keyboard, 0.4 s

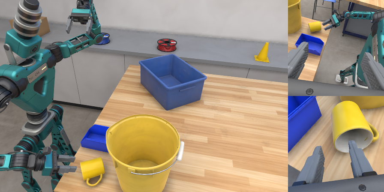R -306 810 612, 83 47 31, 35 0 -94, 45. L -332 375 1098, -9 54 -84, -99 0 10, 94. Camera 871, 1 58 82, 100 -1 0

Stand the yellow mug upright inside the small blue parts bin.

R> d2 f1 w1
